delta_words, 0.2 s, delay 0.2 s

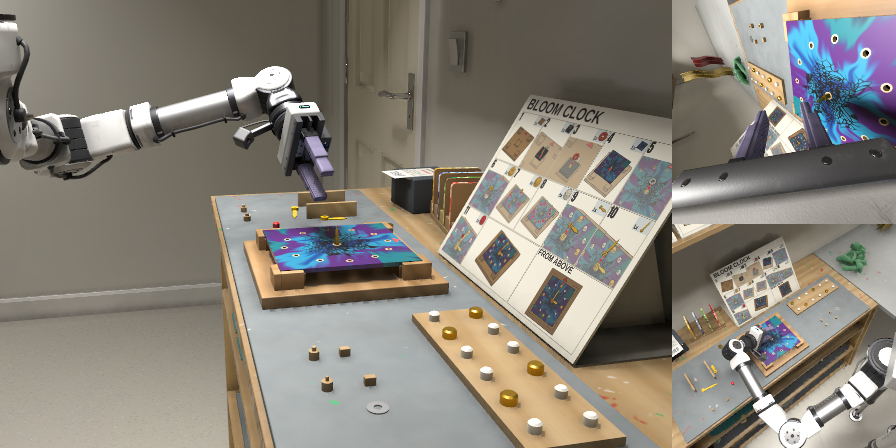R -21 212 998, 36 53 -77, -21 85 49, 40. Base. Camera 1182, 0 27 96, 100 0 0

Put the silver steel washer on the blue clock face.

R right 16 down 7 near 101 tipaway 19 ccw 1 tipleft 9 B500500500
